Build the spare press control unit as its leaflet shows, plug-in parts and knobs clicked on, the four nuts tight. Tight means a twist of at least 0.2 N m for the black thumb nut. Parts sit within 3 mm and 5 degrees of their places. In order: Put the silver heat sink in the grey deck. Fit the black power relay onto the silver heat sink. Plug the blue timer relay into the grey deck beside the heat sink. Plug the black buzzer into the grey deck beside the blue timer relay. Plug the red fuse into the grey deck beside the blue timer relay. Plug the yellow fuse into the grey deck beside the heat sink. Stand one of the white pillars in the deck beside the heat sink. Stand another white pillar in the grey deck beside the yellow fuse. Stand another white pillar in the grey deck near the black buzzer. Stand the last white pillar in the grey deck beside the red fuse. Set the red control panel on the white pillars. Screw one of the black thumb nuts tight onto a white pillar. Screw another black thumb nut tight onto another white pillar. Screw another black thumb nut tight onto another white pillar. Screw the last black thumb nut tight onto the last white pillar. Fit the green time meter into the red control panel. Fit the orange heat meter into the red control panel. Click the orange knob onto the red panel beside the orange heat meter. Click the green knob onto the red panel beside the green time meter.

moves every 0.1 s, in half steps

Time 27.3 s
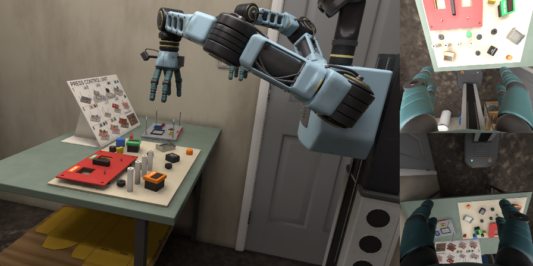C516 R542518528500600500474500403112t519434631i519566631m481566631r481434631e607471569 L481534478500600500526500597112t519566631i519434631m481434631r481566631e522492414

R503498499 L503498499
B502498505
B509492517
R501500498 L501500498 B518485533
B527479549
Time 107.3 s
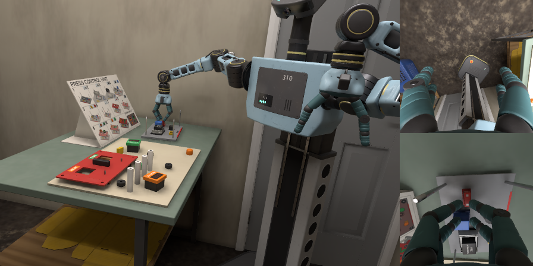C516 R461591627500600500600500491008t519487631i519511631m481513631r481482632e530508610 L581534402500600500409500541112t519566631i519434631m481434631r481566631e649510390

Rt500504500i500495500m500496500r500508499
Rt500504500i500495500m500496500r500508499
Rt500504500i500496500m500496500r500508499
Rt500504500m500496500r500509498
Rt500504500m500496500r500509498
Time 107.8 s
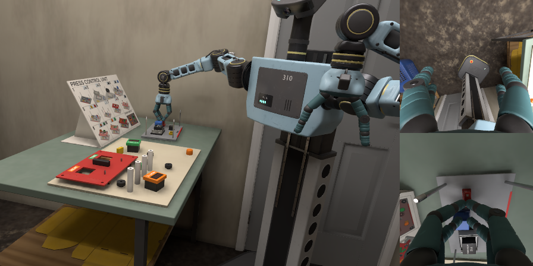C516 R461591627500600500600500491000t519492631i519506632m481508631r481485633e530508610 L581534402500600500409500541112t519566631i519434631m481434631r481566631e649510390

Rm500496500r500509498
Rr500508499
Rr500508499
Ri500495498m500498499r500505498
R503504497t500504498i500493497m500495498r500508496
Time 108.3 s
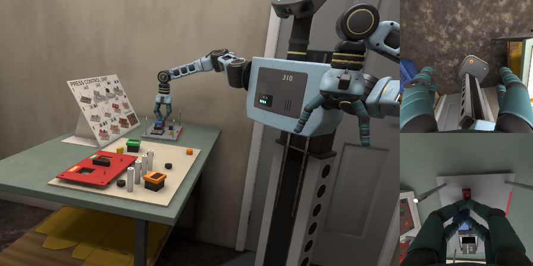C516 R461591627500600500600500491000t519494632i519507632m481505631r481489633e530508610 L581534402500600500409500541112t519566631i519434631m481434631r481566631e649510390

R503510497
R503512497i500493497
R501516496m500496498e497512501
R501518496
R499522496i500494497r500506498
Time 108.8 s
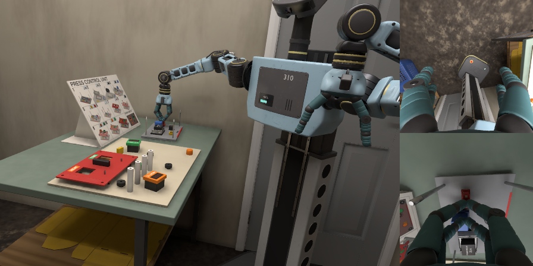C516 R461592628499600499600501491000t519494631i519506632m481504630r481490631e530509610 L581534402500600500409500541112t519566631i519434631m481434631r481566631e649510390

R499524496
R500526494t500507496i500488494m500490496r500512495
R500528494t500518490i500473483m500477485r500527485
Rt500526483i500462470m500466473r500538473
Rt500526483i500461469r500538472
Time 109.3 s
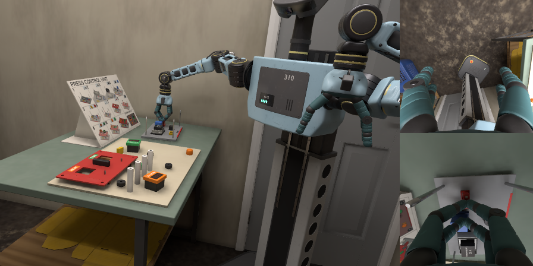C516 R461592628499600500600501491000t519495630i519506631m481501628r481491630e530510610 L582534402499600500409500541112t519566631i519434631m481434631r481566631e650510390

hold
hold
R496516492t500522485i500465473m500472478r500534476
R496508492t500508494i500482488m500489492r500518490
R496502492t500491500i500506498m500511501r500496499
R498496493t500484501i500515500m500520503r500488501
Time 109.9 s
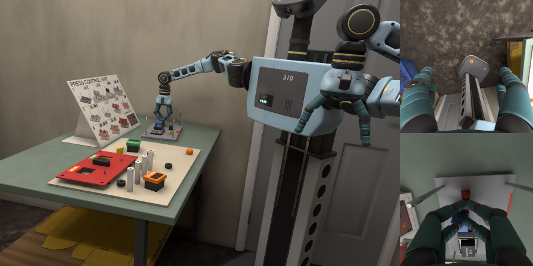C516 R461592628500600500600500491000t519491629i519507629m481504628r481491629e530510610 L581534403500600500409500541112t519566631i519434631m481434631r481566631e649510390

R500494494r500487502
R500494494m500515502r500485503
Rm500506501r500486503
Rr500487502
Rr500488502
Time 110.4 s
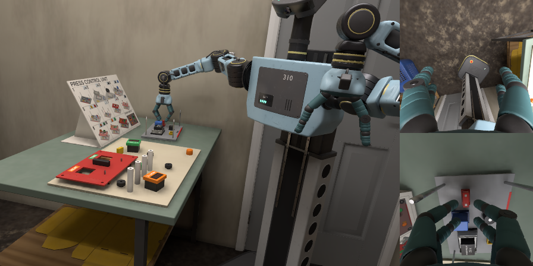C516 R461592627500600500600500491026t519479631i519521631m481521631r481481630e530509610 L581534402500600500409500541112t519566631i519434631m481434631r481566631e649510390

Rr500489502
R501494498500496500500t500494500i500507500m500506500r500483502
R503486499500490500500r500483501
R504482501499480502500r500484501
R504484501499468502500
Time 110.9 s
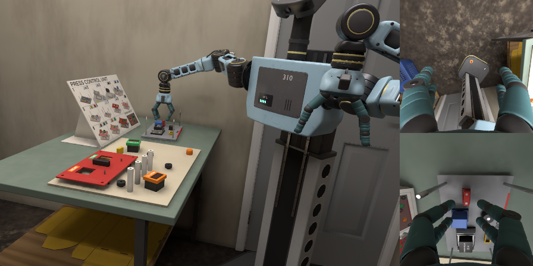C516 R461590627500600500600500498038t519473631i519527631m481527631r481463632e531509610 L581534402500600500409500541112t519566631i519434631m481434631r481566631e650510390

R505490504499460504500r500502500
R507496504497456503500r500509500
R506498506497454503500r500510499
R506500506499454504500e511512504
R506500506499454504500
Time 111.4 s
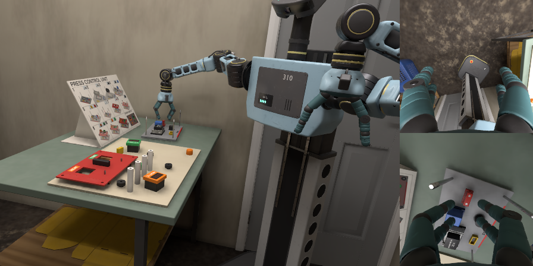C516 R462589628498600498595503531039t519473631i519528631m481527631r481471631e533509611 L581534402500600500409500541112t519566631i519434631m481434631r481566631e649510390

R507500504499454504500r500502500
R509498505499454504500
R509498505499456504500
R509498505499456504500
R506500506497456503500
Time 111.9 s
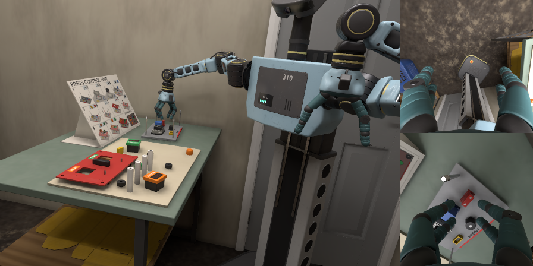C516 R463589629496600496580506560039t519473631i519528631m481527631r481473631e536510611 L581534402500600500409500541112t519566631i519434631m481434631r481566631e649510390

R506500506497454503500
R506500506499454504500
R507500504499454504500
R507498504499454504500e510512501
R507498504499454504500
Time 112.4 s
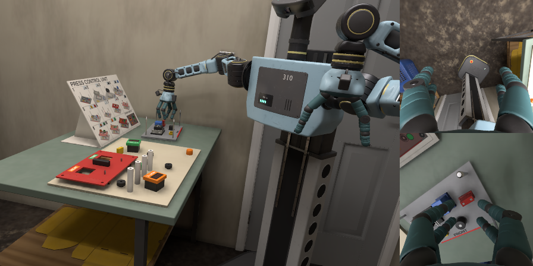C516 R464589631496600493558508581039t519473631i519528631m481527631r481473631e536512612 L581534402500600500409500541112t519566631i519434631m481434631r481566631e650510390

R506498506499456504500
R506500506499456504500
R507500504497456503500
R507500504497454503500
R507500504499454504500
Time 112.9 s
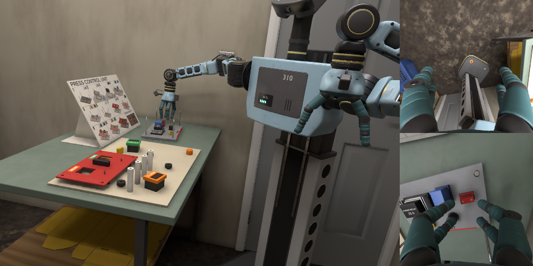C516 R466589632496599490527511596039t519473631i519528631m481527631r481473631e537514612 L581534402500600500409500541112t519566631i519434631m481434631r481566631e649510390

R507500504499460504500
R505498504499470504500
R503498503499480502500
hold
hold
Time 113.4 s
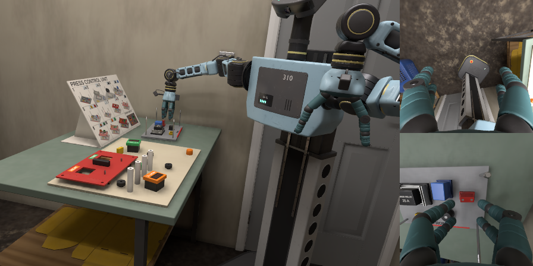C516 R466589633496599488506512599039t519473631i519528631m481527631r481473631e537514612 L581534402500600500409500541112t519566631i519434631m481434631r481566631e649510390

hold
hold
R503512499
R503526497503500499500
R503534497
R501532496e494512500
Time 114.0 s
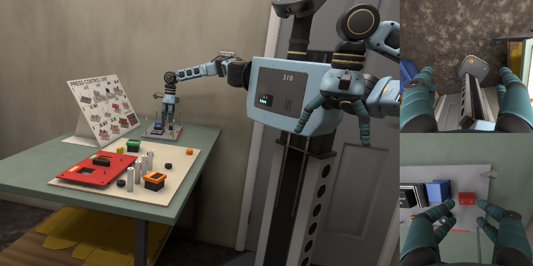C516 R466593632497599489506511599039t519473631i519528631m481527631r481473631e536515612 L581534402500600500409500541112t519566631i519434631m481434631r481566631e649510390

R501520498e496514501
hold
hold
hold
Rt500505500i500494500m500495500r500505500
Rt500510500i500490500
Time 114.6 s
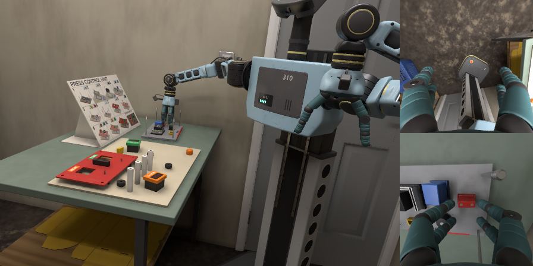C516 R466595632497599490506511599038t519473631i519527631m481527631r481473631e536517612 L581534402500600500409500541112t519566631i519434631m481434631r481566631e649510390

Rt500504500i500495500m500494500r500505500
Rt500504500i500495500m500494500r500505500
Rt500499500i500501500m500495500r500505500
Rt500504499i500493498m500493498r500506498
Rt500515495i500477491m500479491r500520492
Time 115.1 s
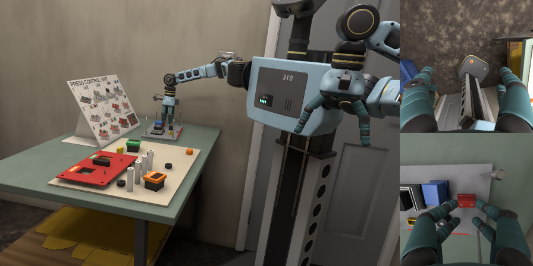C516 R466595632497599490506511599027t519479631i519522631m481518631r481481631e536517612 L581534402500600500409500541112t519566631i519434631m481434631r481566631e649510390

Rt500523490i500465482m500469483r500531484
Rr500526486
R501492498504500499500t500521491i500468485m500486492r500515492
R501488496509500499500t500518494i500472488m500489495r500511495
R500484494516500497500t500516494i500474489m500492496r500509496
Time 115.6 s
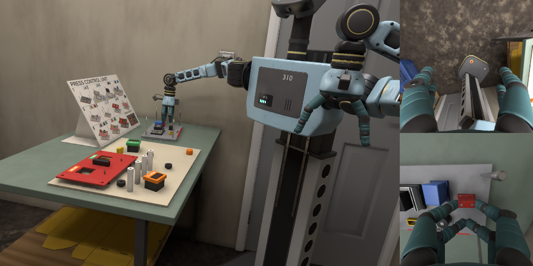C516 R466595632497600492506508599023t519481630i519520631m481505626r481494626e536516612 L581534402500600500409500541112t519566631i519434631m481434631r481566631e649510390

R500484494518498496500t500514495i500476490m500493497r500507497
R499488496514498496500t500513496i500478492m500495498r500505498
Rt500512497i500480493m500497499r500504499
R501498498503500499500t500511497i500481494m500498499r500503499
Rt500510497i500483495m500499500r500501500
